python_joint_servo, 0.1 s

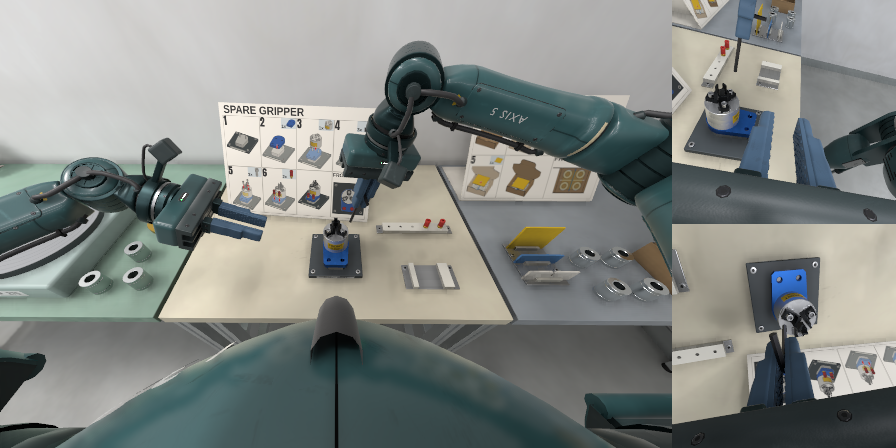R joints 91 31 -78 108 -87 89 68, 424 -45 1056, 8 21 -97, -17 97 20, 4. L joints 53 75 -58 124 -42 50 -67, 350 131 1062, -2 -92 -39, -100 2 0, 20. Torso joints 414. Base. Head 0 48. Camera 108 0 1340, 67 0 -74, 0 -100 0
right.servo_j([1.587, 0.542, -1.363, 1.890, -1.522, 1.547, 1.194])
right.gripper.move(0.004)
left.servo_j([0.924, 1.316, -1.015, 2.166, -0.727, 0.876, -1.170])
left.gripper.move(0.020)
torso.move(0.414)
base.move(0.000, 0.000, 0.000)
head.move(0.002, 0.838)

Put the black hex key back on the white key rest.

right.servo_j([1.520, 0.697, -1.311, 1.999, -1.535, 1.468, 0.666])
right.gripper.move(0.000)
left.servo_j([0.924, 1.316, -1.015, 2.167, -0.729, 0.876, -1.168])
head.move(0.003, 0.838)
